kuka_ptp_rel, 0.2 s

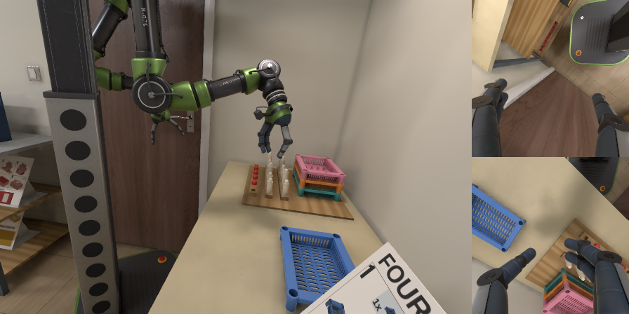R joints 13 -4 114 -37 -93 -118, 426 -368 251, 0 0 -100, -13 99 0, 44, tips 0 -31 145, 12 30 147, -12 30 147. L joints -6 -39 125 0 -109 0, 208 207 164, 29 -3 -96, -95 9 -29, 126, tips 0 75 145, 12 -74 147, -12 -74 147. Torso joints 813. Base. Camera 4 -902 437, 45 84 -31, 89 -45 8

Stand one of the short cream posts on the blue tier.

R: PTP_REL {A1 0.07, A2 -0.02, A3 0.02, A4 0.04, A5 0.04, A6 -0.04}
R: GRIP(44.2)
L: PTP_REL {A1 -0.16, A2 -0.03, A3 0.03, A4 0.05, A5 0.01, A6 0.17}
SET_base({forward 14.9, left -7.1, turn_left 6.74})
